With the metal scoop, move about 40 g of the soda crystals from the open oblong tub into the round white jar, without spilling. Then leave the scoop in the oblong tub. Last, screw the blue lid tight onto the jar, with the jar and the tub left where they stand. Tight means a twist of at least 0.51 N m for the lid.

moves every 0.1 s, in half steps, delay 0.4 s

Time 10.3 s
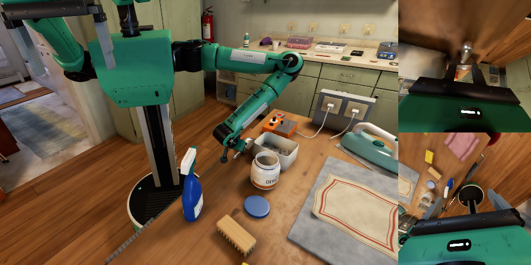C534 R446528341500600501400500492110e392498412 L541668452540577551421500562036e585572462

hold
L499498504
hold
hold
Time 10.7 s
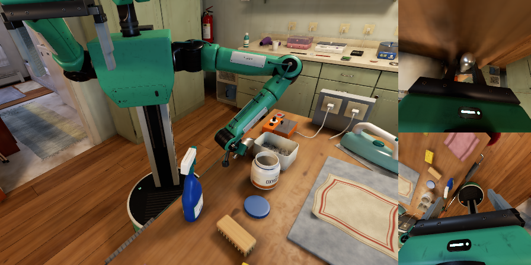C534 R447528341499600501400500492110e391497412 L543672454540577551421500562036e586575465

L498498502498500498464
hold
L498498502500500500500
hold
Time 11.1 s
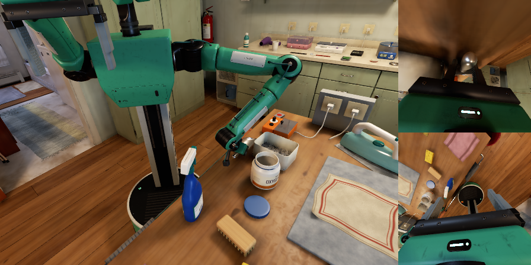C534 R446528341500600501400500492110e391497412 L543672454540577551421500562036e586575465

hold
hold
L498488502
L498476502
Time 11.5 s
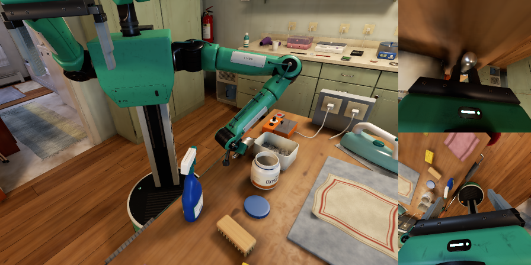C534 R446528341500600501400500492110e391497412 L543672454540577550421501562017e586575465

L500456500
L500436498498500502500
L503418494495496503500
L508408491493494505500
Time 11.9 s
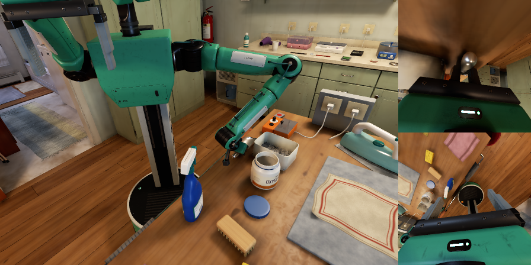C534 R447528341500600501400500492110e391497412 L543670454540577550421500562017e587574466

L511402486491494506500
L513398484491492506500
L513396484491492506500
L513396486491492506500
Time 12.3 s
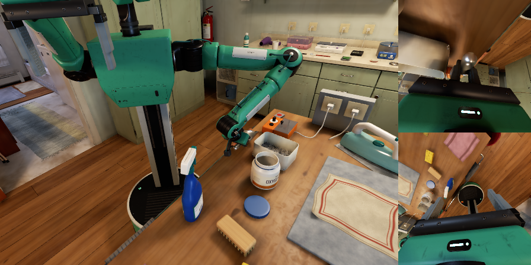C534 R446528341500600501400500492110e391497412 L544654453536580548420500560017e590568478

L513396486491492506500
L513402488491492504500
L508434491493496503500
L503468496498498502500
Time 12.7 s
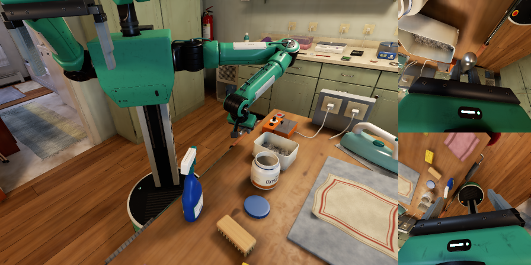C534 R447528341500600501400500492110e391497412 L547633449529585543417500555017e591564493

L500484498
L500486500500498500500
L500486500
L500486502498500500500
